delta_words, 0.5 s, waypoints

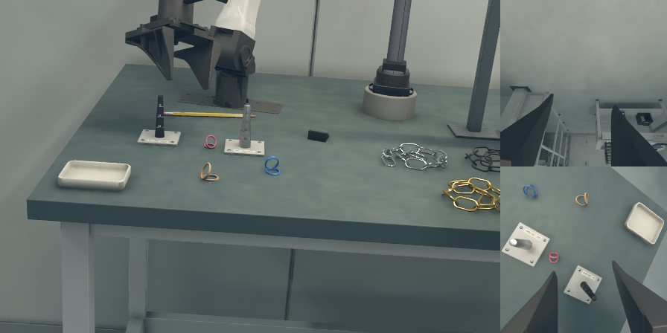R -76 298 1148, 0 89 -46, -73 -31 -60, 71. L 472 296 771, -5 89 -46, 97 -7 -23, 75. Camera 412, 2 36 93, 100 -7 0

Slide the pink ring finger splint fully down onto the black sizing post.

R right 6 down 8 tipaway 4 ccw 19 tipleft 8 close 8
